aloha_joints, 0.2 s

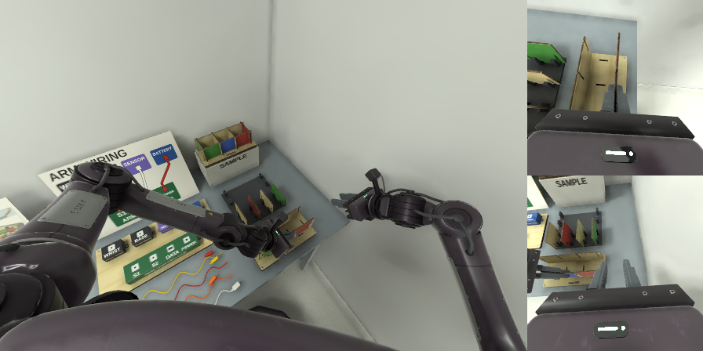R joints 6 33 -3 111 -69 -31 -129, 516 -163 211, 51 49 -71, 69 -72 0, 29. L joints 64 37 -117 109 -2 -37 -101, 417 -19 83, 47 -49 -73, -72 -69 0, 3. Torso joints 823. Base. Head 11 50. Camera 131 14 749, 63 12 -77, 19 -98 0
[1.124, 0.638, -2.046, 1.908, -0.030, -0.644, -1.755, 0.03, 0.113, 0.584, -0.059, 1.944, -1.198, -0.537, -2.248, 0.26, 0.823, 0.000, 0.000, 0.000, 0.191, 0.875]

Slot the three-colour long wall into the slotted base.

[1.111, 0.628, -2.056, 1.895, -0.009, -0.645, -1.767, 0.00, 0.113, 0.584, -0.059, 1.944, -1.198, -0.537, -2.249, 0.26, 0.823, 0.000, 0.000, 0.000, 0.188, 0.876]
